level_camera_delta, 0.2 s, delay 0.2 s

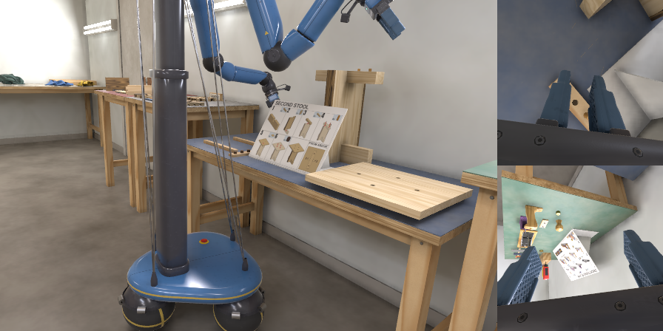R 428 -131 1103, 63 74 -21, 29 2 96, 94. L 185 222 1821, 44 85 -27, -20 -21 -96, 24. Base. Camera 1089, 1 26 97, 100 -4 0

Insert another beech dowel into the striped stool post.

R500500500 L432564452514492495500 B500500500
